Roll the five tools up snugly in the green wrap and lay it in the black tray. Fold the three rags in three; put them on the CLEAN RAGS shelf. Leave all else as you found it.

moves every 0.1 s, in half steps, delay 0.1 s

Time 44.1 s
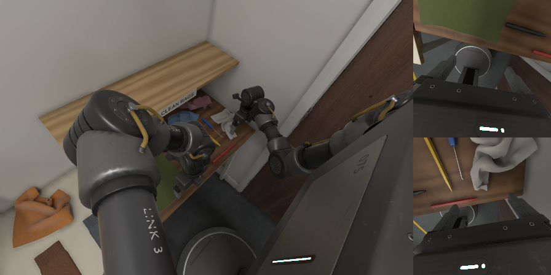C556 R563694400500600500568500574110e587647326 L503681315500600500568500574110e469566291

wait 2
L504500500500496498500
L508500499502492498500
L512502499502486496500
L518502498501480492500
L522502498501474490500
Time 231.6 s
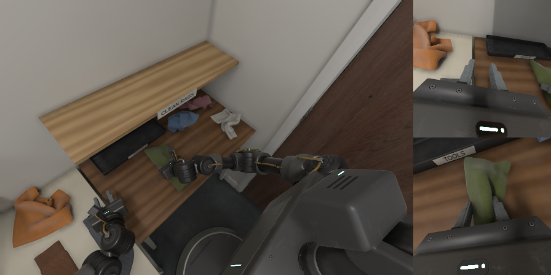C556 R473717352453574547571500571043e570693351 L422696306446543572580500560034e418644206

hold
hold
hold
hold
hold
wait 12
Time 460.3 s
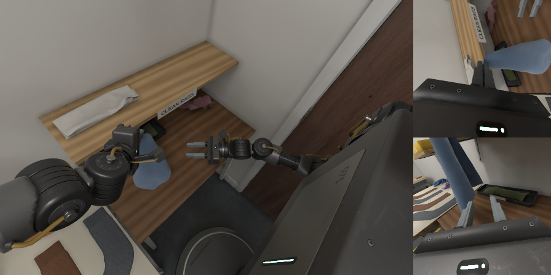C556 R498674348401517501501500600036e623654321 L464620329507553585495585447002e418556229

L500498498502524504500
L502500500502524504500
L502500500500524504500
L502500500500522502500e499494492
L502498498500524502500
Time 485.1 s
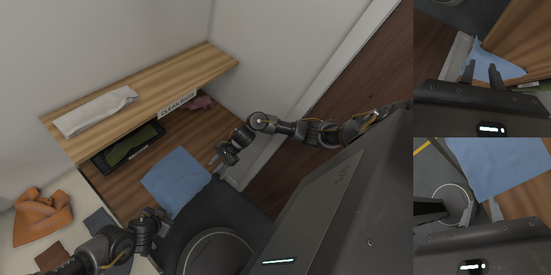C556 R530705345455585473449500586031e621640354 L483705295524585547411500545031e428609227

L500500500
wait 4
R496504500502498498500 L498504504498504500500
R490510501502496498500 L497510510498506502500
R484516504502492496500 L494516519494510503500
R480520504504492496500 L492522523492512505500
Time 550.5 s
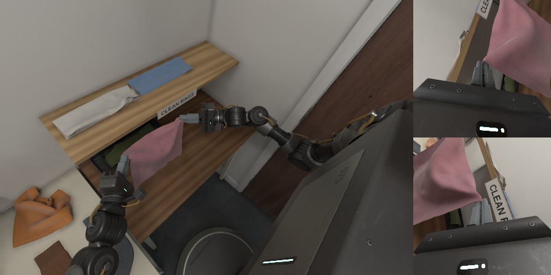C556 R489649369400509495490403523002e610651339 L449651325496508600523597493002e433621200

R499526528513506511500 L496528524509494513500
R495522533511506511500 L493524529509494511500
R490518535509508509500 L489520531507494509500
R487516533509508507500 L485516534507494509500
R483512534507506505500 L483512534505494508500
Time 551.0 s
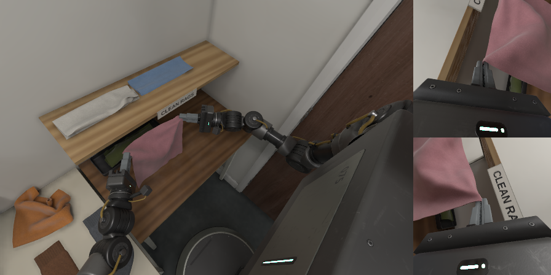C556 R488656377400499502501401513002e607652337 L447658333491499600513599502002e441631209

R483508534505504506500 L481508532505494506500
R483504530504504504500 L481504528
R485502526502504502500 L482502524502496502500
R488500517 L488500517
R491500511 L491500511
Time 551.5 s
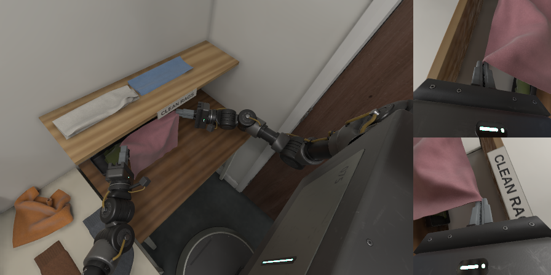C556 R484657384400496505504401510002e603652340 L443659340488496599510599505002e443633215

R494500505
R498502502 L500502502
R502510500 L502510500
R504522498 L504522498
R511536491498500498500 L509536491498500498500
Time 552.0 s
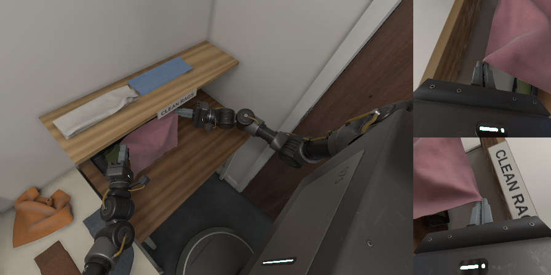C556 R483658385400496505504401510002e601651341 L442660341487496599510599505002e444633217

R516546482495498494500 L518546484496502496500e512510497
R526546475493496493500 L526546475493504493500
R529544473491496491500 L529542471491504491500
R533542470491496491500 L531540471491504489500
R533538470491496491500 L533540470491502491500
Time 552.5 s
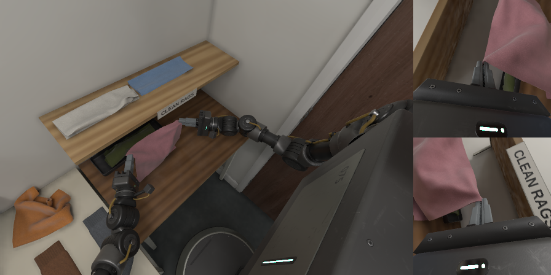C556 R489669380400502503498401516002e605652339 L448671336489502599515599500002e447636215

R533538470493498491500e526508475 L535538470493502491500
R533538470493500493500e525508471 L533538470493500493500
R533540468493500493500 L533538468493500493500
R533538470493500493500 L533536468493500493500
R533538470493500493500 L533538470493500493500
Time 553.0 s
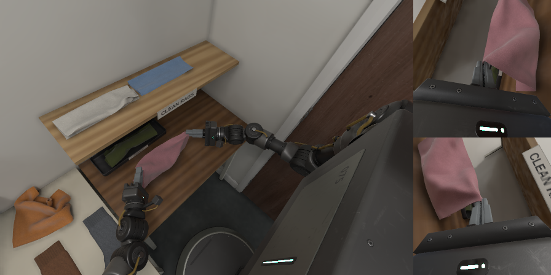C556 R498680371401510501491403523002e613654332 L457682327491510599523597493002e450640208

R533538470493500493500 L531538471493500493500
R533538470493500493500 L533538470493500493500
R533538468493500493500 L533536470493500493500
R533538468493500493500 L533536470493500493500
R533538468493500493500 L533536468493500493500
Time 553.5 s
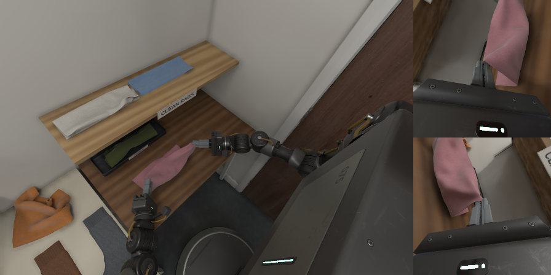C556 R506690364401516501485405529002e620654326 L465691320492516598529595487002e455643203

R533536468493500493500 L535534468493500493500
R537536466493500493500 L537532466493500493500e514508484
R537532466495500494500 L537530466495500494500e512508485
R537530466495498494500 L537528466495500494500
R537528466495498494500 L537528468495500494500
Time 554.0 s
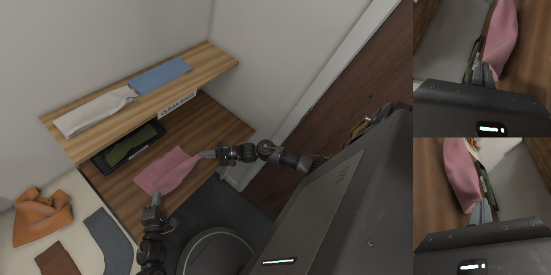C556 R514698356402521500480408533002e625654321 L473698312492521597534592483002e458645200

R537528466495500494500 L539528468495500494500
R537530466495500494500 L539528466495500494500
R537530466495500494500 L537526466495500494500
R533526470495500494500 L533524468495500494500
R528522475496500496500e514498476 L528520475496500496500
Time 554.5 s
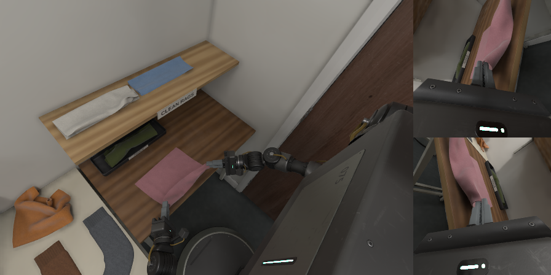C556 R523705348403526499475410536002e632653316 L482705304493525597538590479002e463648195

R520516482e508498483 L520516482
R515512486498500498500 L515510488498500498500
R507506493 L507506493
hold
hold
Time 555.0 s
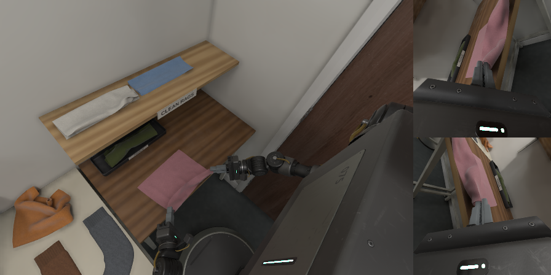C556 R527708344404527498474411538002e634652313 L486708300494527596540589477002e466649193

hold
hold
R496486504 L496488502
R491472507502500502500 L491476507502500502500
R483454510 L485460510
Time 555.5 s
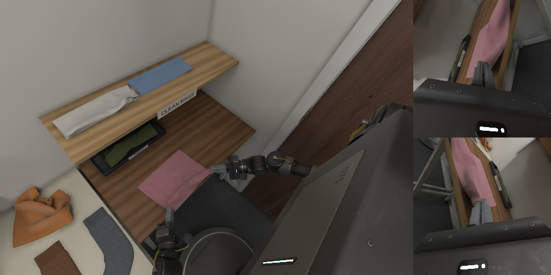C556 R527706344404527498474411538002e635652313 L486707300494527596540589477002e466649192

R479442512502500504500 L481450512502500504500
R477432514502500504500 L477440514504502504500
R479432514502500504500 L479436514504502504500e462476500
R483430512504500504500 L481434512504500504500
R489430509504500504500 L487432509
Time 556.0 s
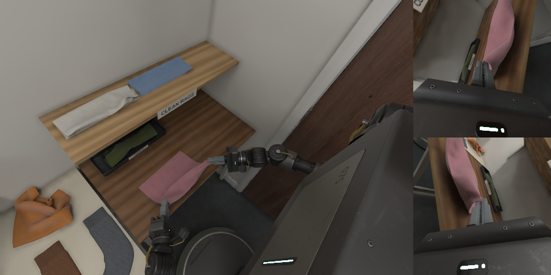C556 R521689348403525499477409535002e637651314 L481691304493524597537591480002e457643191

R492428505502500504500 L491432507502500502500
R494426503502500504500e510496501 L494432505502500504500
R496428502502500504500e510496501 L498436502
R498428500e511494505 L498434500502500502500
R502428500500500502500 L500432498502500502500
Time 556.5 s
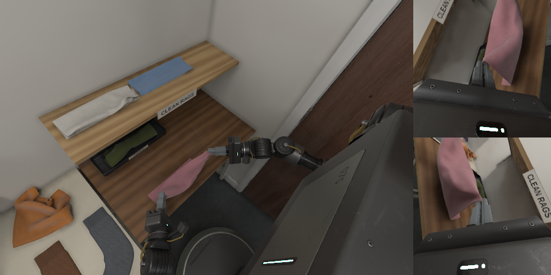C556 R520671349403522500479408533002e640649315 L479675305493522597535592481002e451638189

R506430495500500502500 L506432495
R507438493 L509440493
R507448491 L507450493502500500500e489488495
R505462493 L506464495e492492499
R504472496 L506474497
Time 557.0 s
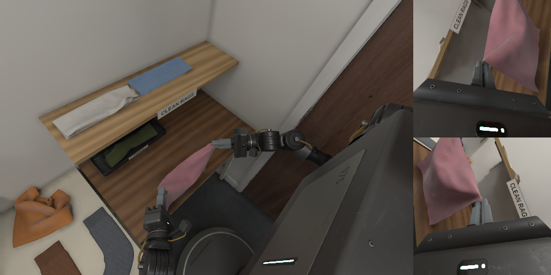C556 R522658347402522500480408533002e643647316 L480661303492521597535592482002e449636187

L504488498
hold
R498512502 L496512502
R493524507 L493524507
R484536516498500498500 L484536516498500498500
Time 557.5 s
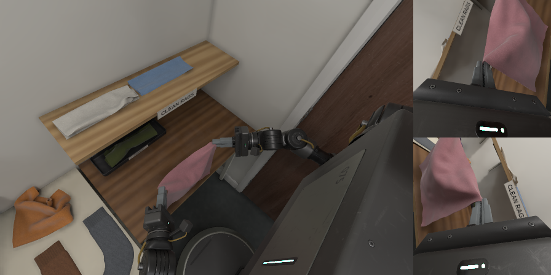C556 R522657347402521500480408533002e644646317 L481661303492521597534592483002e448635187

R474542525498500496500 L474540525496500496500
R465544532495500494500 L467540530495500494500
R463542534495500492500 L469536529493500495500
R463540534493500493500 L467534530493500493500
R465540534493500493500 L465538530491500493500
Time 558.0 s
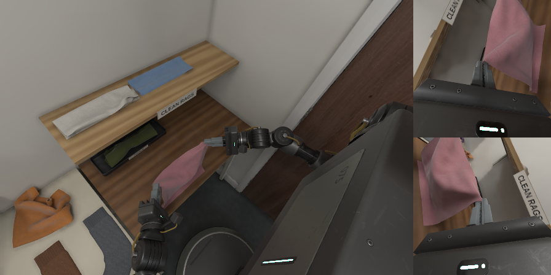C556 R514667354403525499476410536002e636650321 L474670310493525597538590480002e447635191

R465542532493500491500 L465540530493500493500e483490532
R465542532495502490500 L467542530491500493500
R465544532493502491500 L467540530491500493500
R467544532493502493500 L467540530491498493500
R467542532493502493500 L469540527493498493500
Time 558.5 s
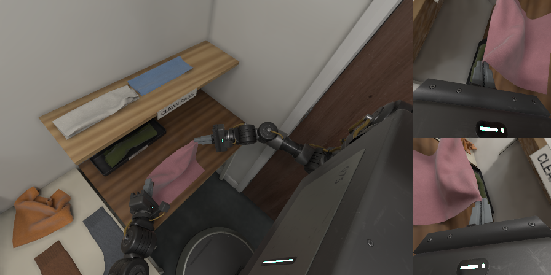C556 R505678362405531498471414542002e625652329 L465680318495531595543586474002e444633199

R467544532495500490500 L469540527493500493500
R465544532495500490500 L469540527493500493500
R465544532493500491500 L467540530491498493500
R467544530493502491500 L467542530491498493500
R467544530493502491500 L467544530491500493500
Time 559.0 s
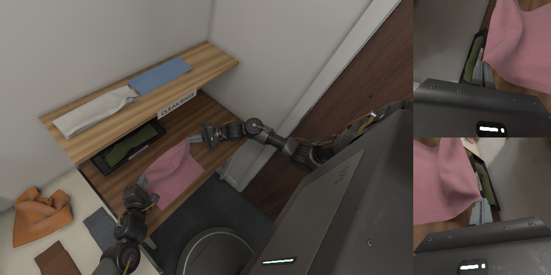C556 R497689371407537496465418546002e612652337 L457690325496537593549582469002e444634207

R467546530493502491500 L469544527491500493500
R469544531493502491500 L469542527491498493500
R469546529493500491500 L471542527491498493500
R469546529495500490500 L471542527491500493500
R467546530493502491500 L471542527491500493500
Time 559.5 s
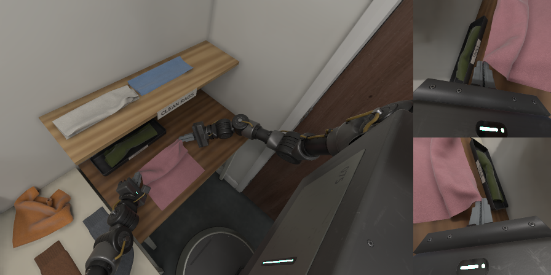C556 R488701379410544494459425552002e595649346 L449703333499544590555575464002e447635219

R469544529493502491500 L470540525491498493500
R470540525495500490500 L474534523491498493500
R476534521495500492500 L478528520493498495500
R484524516495500494500 L483522514496500496500
R489516511497502494500 L491516509496500496500
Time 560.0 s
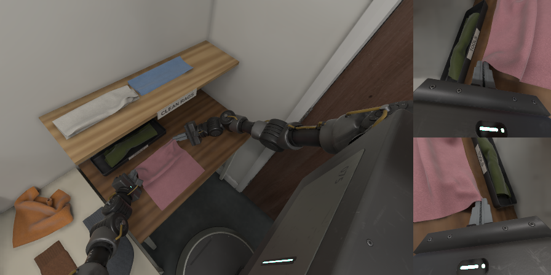C556 R481711385413549492455430556002e578642354 L443711339500549587559570460002e451636230

R495508507 L496508504
L498502500
hold
hold
hold
hold
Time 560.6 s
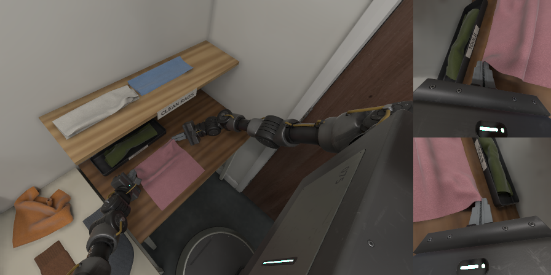C556 R480712386414551493455431556002e576641354 L442712339501551586559569459002e451635232

R498500502 L496500504
R496500504 L493500507
R491502507 L487500513
R491504509498500498500 L482502516500500498500
R489502509 L482502516498500498500
R493502509 L485502512
